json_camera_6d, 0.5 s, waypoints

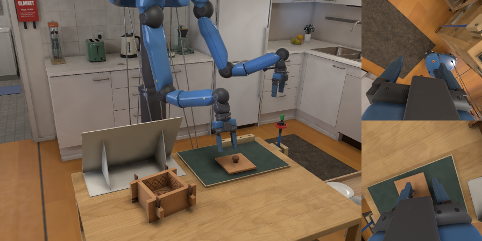R 201 118 1443, 14 99 7, -97 16 -18, 54. L 568 -164 1973, 0 92 39, -60 31 -73, 94. Base. Camera 809, 1 -92 -39
{"right": {"position": [0.201, 0.118, 1.443], "rotation": [0.191, 0.045, -0.981, -0.971, 0.155, -0.182], "gripper": 0.054}, "left": {"position": [0.568, -0.164, 1.973], "rotation": [0.797, 0.239, -0.555, -0.604, 0.312, -0.733], "gripper": 0.094}, "base": [0.000, 0.000, 0.000]}

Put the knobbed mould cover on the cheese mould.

{"right": {"position": [0.250, 0.130, 1.507], "rotation": [0.329, -0.014, -0.944, -0.935, 0.133, -0.328], "gripper": 0.054}, "left": {"position": [0.568, -0.164, 1.973], "rotation": [0.797, 0.239, -0.555, -0.604, 0.312, -0.733], "gripper": 0.094}, "base": [0.000, 0.000, 0.000]}
